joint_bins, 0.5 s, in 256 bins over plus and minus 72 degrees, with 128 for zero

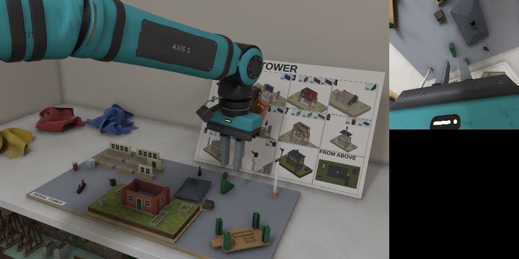R joints 28 13 93 0 74 -7, 692 -338 76, 0 0 -100, 37 93 0, 23. Camera -62 -475 450, 89 27 -36, 29 -96 2

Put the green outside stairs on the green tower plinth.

128 128 129 128 127 126 53
